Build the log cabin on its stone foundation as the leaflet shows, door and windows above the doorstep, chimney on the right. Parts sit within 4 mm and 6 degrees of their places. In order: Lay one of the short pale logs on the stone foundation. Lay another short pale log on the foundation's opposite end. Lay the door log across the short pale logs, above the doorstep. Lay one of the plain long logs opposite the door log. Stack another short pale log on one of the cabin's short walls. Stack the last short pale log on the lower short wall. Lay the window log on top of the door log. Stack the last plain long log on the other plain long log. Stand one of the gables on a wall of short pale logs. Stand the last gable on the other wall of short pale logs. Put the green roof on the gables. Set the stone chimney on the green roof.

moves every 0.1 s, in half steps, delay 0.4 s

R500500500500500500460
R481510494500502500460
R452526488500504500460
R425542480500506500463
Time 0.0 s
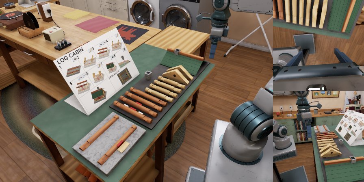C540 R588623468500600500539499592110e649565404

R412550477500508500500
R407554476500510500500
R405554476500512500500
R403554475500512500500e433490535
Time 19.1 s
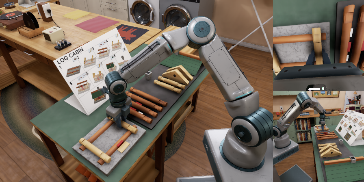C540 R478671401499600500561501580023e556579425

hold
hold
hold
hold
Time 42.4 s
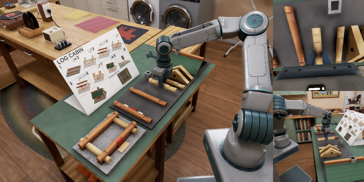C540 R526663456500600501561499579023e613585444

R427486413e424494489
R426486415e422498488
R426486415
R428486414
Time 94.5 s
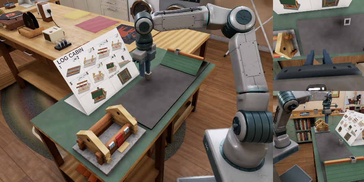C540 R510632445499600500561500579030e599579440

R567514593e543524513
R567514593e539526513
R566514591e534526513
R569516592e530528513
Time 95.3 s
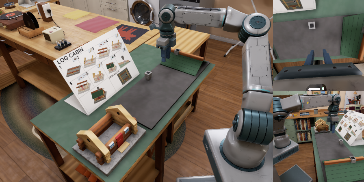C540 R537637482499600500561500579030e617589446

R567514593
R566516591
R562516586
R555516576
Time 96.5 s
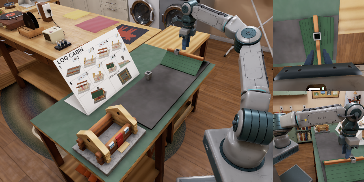C540 R569647526499600500561500579030e617604454

R495530498
R497538499501500502500
R500532500
R501528497
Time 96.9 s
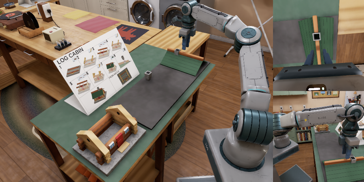C540 R569647526499600501561500579030e617604454

R499524498
R500518500
R500512500
R500506500
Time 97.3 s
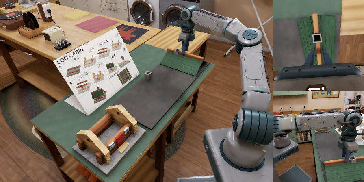C540 R568654526499600501561500579030e620606455

hold
hold
R500500500500500500470
hold
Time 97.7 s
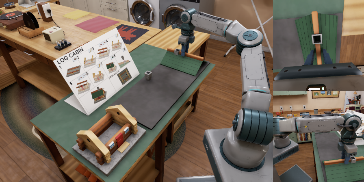C540 R568657526499600501561500579030e621608455

hold
hold
hold
hold
R497464493500502500500
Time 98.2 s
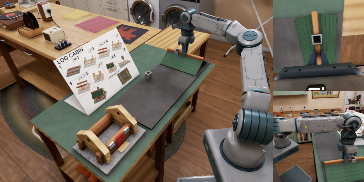C540 R568657526499600501561500579015e621608455

R490430483500506500500
R473416455500516500500
R458432429500524500500e511454475
R450448411500528500500
R446458402500530500500
R442468399498530501500
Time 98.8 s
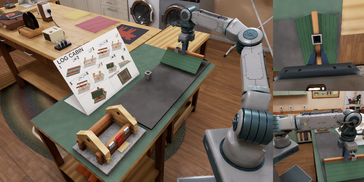C540 R567649523499600501563500577015e620602453

R441472400498530501500
R442474399498530501500
R442474399500530500500
R442476399498530501500
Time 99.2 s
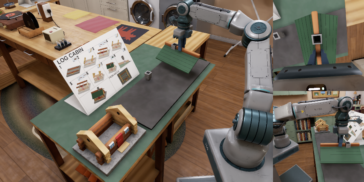C540 R556639505499600502578499563015e622592446

R441476400499530503500e481458469
R441476400499530503500e477460469
R441474400500530500500e471456465
R442474399500530500500e465454461
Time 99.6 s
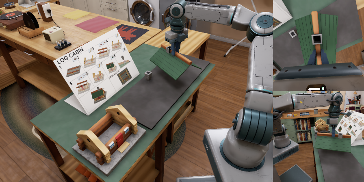C540 R546635487500600502588500548015e621584441

R441474400500530500500e462456460
R442476399498530501500
R441474400498530501500
R441476400498530501500
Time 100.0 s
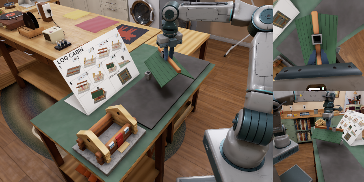C540 R534630467499600501596500528015e617575435

R441476400500528500500
R441476400500528500500e450468455
R442476399500530500500e450472455
R443476401498530501500e450476455
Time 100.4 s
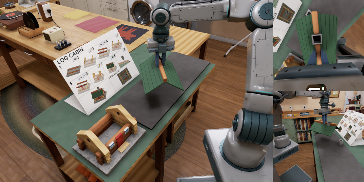C540 R522626446499600501600501507015e608567426

R442476401498530501500e447478452
R441476400500530500500e444482455
R441476400500530500500
R441478400500530500500
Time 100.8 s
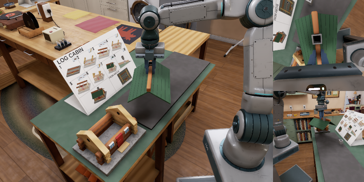C540 R510621426500600501599500486015e598560416

R441480400500530500500
R440484398501530502500
R441492400501528502500
R446510406500524500500
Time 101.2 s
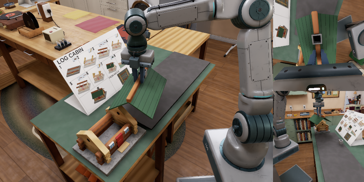C540 R499617405500600501594500466015e587556407

R452528419498520501500
R470542448498512501500
R486542475
R497528495
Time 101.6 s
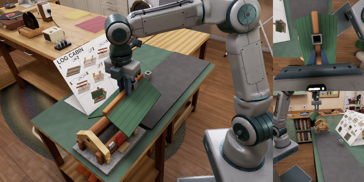C540 R487613385499600501585501447015e573556401

R500512500500500500500
hold
hold
hold
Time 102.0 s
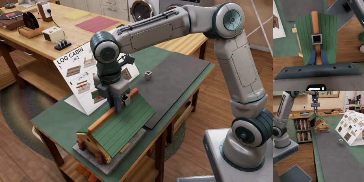C540 R480621373500600500579501439015e564559399

R484510514
R467522528
R453532537
R455534536
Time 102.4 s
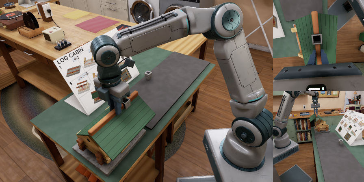C540 R480622373500600500579501439015e564560400

R461534531
R465534529
R474534521
R483534512
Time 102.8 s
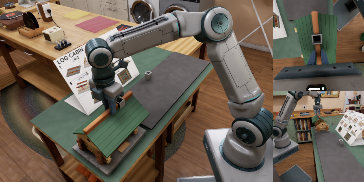C540 R473627379500600500579500439015e558563403

R495532504
R501528502
R503522501
R500516500
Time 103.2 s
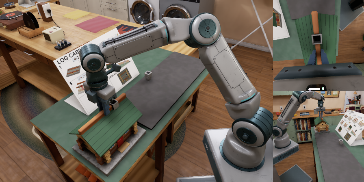C540 R467634384500600500579500439015e552569406

hold
hold
hold
R502502499500500500515
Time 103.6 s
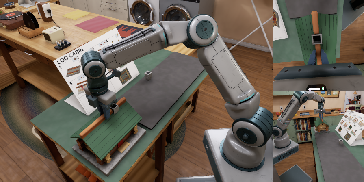C540 R467639384499600500579501439015e550570408

hold
hold
hold
hold
hold
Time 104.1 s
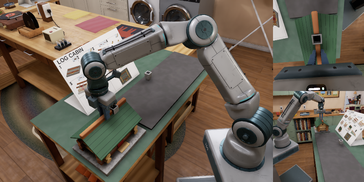C540 R467640384499600501579501439028e550571408

R500464504500496500500
R504430514500492500500
R516422539500480500500
R528446566500468500500
R536474589500462500500
R541496594500460500514
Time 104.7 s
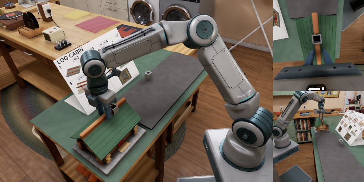C540 R467633385499600501581501441030e552569407

R543510595500460500500
R541518594500458500500
R541522594500458500500
R540524592499458498500
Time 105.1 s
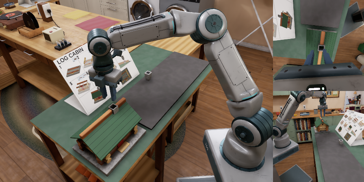C540 R472626398499600501591501459030e558568411

R541524594499460498500
R541524594500460500500
R540526592502460499500
R540524592502458499500
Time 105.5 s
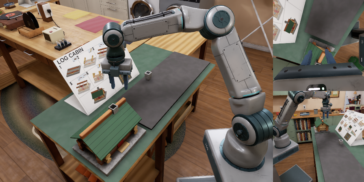C540 R481630417499600501599502487044e568569421

R540524592500458500500
R541524594500460500500
R540524592500460500500
R537526591502460499500
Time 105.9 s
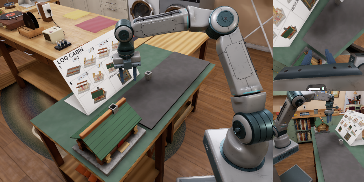C540 R490636438499600501598501519044e578575432

R540526592502460499500
R540526592502458499500
R540528592500458500500
R539532590500460500500
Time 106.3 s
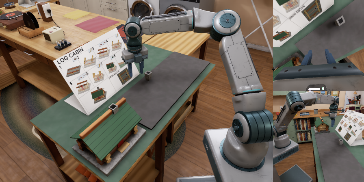C540 R498640457499600501589501546044e584582441

R537536586500464500500
R533540577502470499500
R522544554502480499500
R511544528
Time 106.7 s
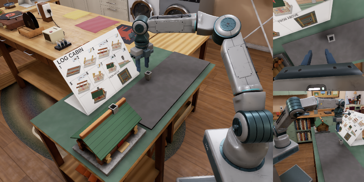C540 R505645474499600501574501567044e588587446

R504528509
hold
hold
hold
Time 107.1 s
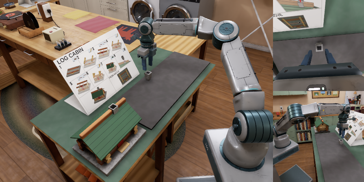C540 R511654488499600501561500579044e591595451

hold
R499516498
R498534496
R498542496
R499536498
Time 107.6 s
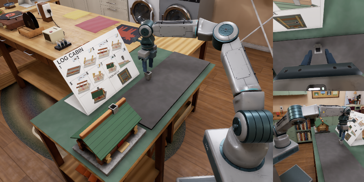C540 R511656488499600501561500579044e592597452

R499530498e502520510
R500526500
R500520500
R500514500
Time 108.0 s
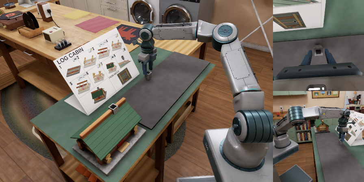C540 R510662488499600501561500579044e592600454

hold
R500502500
hold
R500500500500500500460
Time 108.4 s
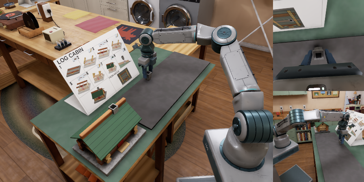C540 R511667488499600501561500579044e592602455

R500500500500500500460
R500500500500500500469
hold
hold
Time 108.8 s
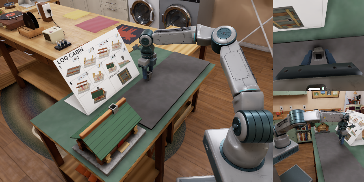C540 R511668488499600501561500579044e592602455

hold
R497464495
R493432485
R483414457
R473424431
R464434413
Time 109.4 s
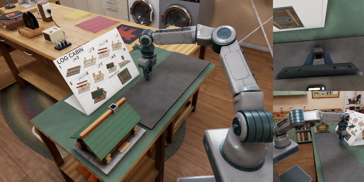C540 R511666488499600501561500579031e592602454

R461444406
R459454402
R459458400
R458458398
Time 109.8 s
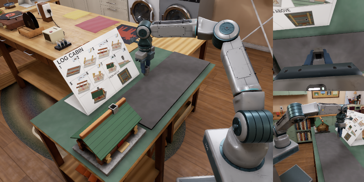C540 R506650476499600501561499579031e590592449

R458458398
R460460398
R460460399e462478471
R458460398
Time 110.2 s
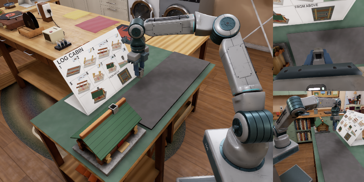C540 R497641455499600501561499579031e585585443

R458460398
R458460398
R460460398
R458464398
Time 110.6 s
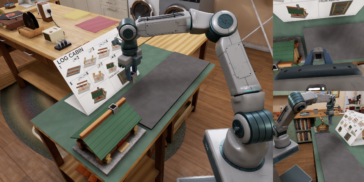C540 R490634437499600501561499579031e579580438

R458466398
R459474402
R464486411
R475508437
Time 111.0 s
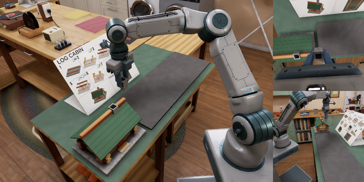C540 R482627416499600501561500579031e570576430

R487524466
R497522488
hold
hold
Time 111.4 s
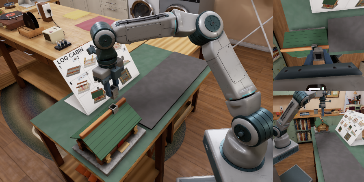C540 R474623396499600501561500579031e558574420

hold
hold
R500512500
R502524499498500501500
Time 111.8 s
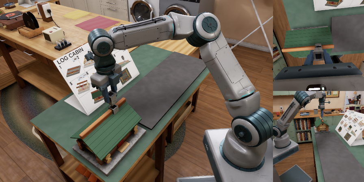C540 R473626395499600501561500579031e557574420

R502530499
R502524499e500510513
R500520500
R500516500
hold
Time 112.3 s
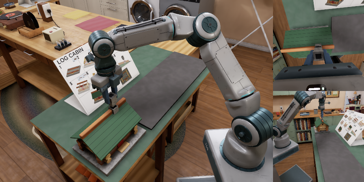C540 R473629395499600500561501579031e557575422

hold
hold
R500502500500500500513
hold
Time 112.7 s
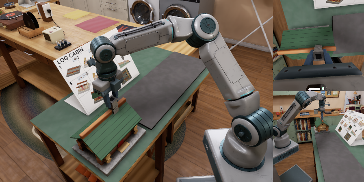C540 R473633395499600500561501579031e557577423

hold
hold
R500498500
hold
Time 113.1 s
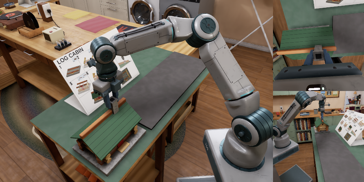C540 R473633395499600500561501579044e557577423

hold
R500500500
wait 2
R500468500
R502436499
R513414490
R529416478
R551432459
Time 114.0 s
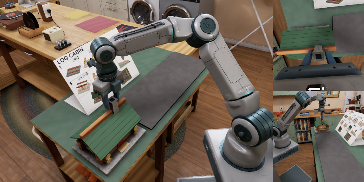C540 R473633395499600500561501579044e557577423

R568454447
R573476444e560466486
R567488449e555472490
R554494460e545480493
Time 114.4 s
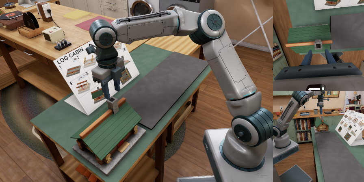C540 R479615390498600500561501579044e562570418

R539494469
R521496484
hold
hold
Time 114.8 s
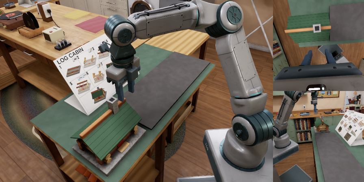C540 R491612381498600501561501579044e571564415

hold
hold
hold
hold
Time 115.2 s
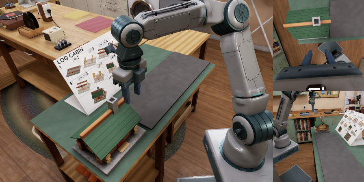C540 R495612378499600500561500579044e575562414

hold
hold
hold
hold
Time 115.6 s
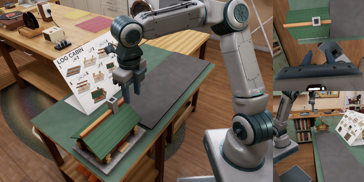C540 R495612378499600500561500579044e575562414

hold
hold
hold
hold
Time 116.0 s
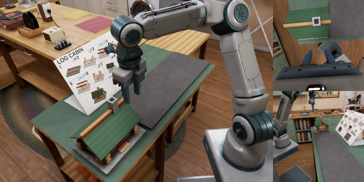C540 R495612378499600500561500579044e575562414

done
